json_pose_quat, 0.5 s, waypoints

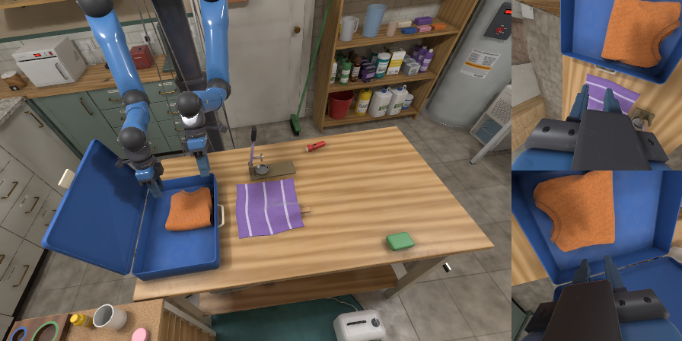R 620 -96 166, 19 0 -98, 98 1 19, 30. L 629 97 247, 40 0 -91, -91 0 -40, 30. Base. Camera 1177 250 837, -66 2 -75, 13 99 -8
{"right": {"position": [0.620, -0.096, 0.166], "rotation": [0.067, 0.702, 0.706, 0.067], "gripper": 0.030}, "left": {"position": [0.629, 0.097, 0.247], "rotation": [0.146, -0.693, 0.691, -0.146], "gripper": 0.030}, "base": [0.000, 0.000, 0.000]}

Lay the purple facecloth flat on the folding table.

{"right": {"position": [0.628, -0.097, 0.168], "rotation": [0.067, 0.702, 0.706, 0.068]}, "left": {"position": [0.640, 0.111, 0.271], "rotation": [0.171, -0.687, 0.685, -0.172], "gripper": 0.027}}
